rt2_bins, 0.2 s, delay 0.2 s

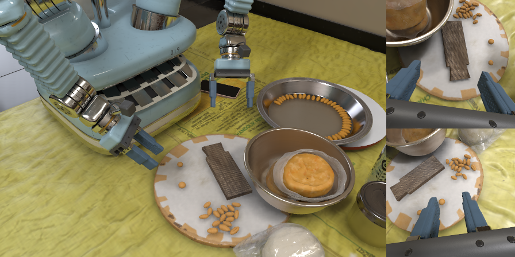R 438 -197 173, 59 41 -69, 55 -83 -2, 38. L 440 90 177, 42 -44 -79, -68 -73 4, 94. Camera 867 -502 708, -53 54 -65, 72 70 0

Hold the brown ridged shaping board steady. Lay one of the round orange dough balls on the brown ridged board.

0 130 142 104 125 129 132 151 123 115 103 136 132 133 0
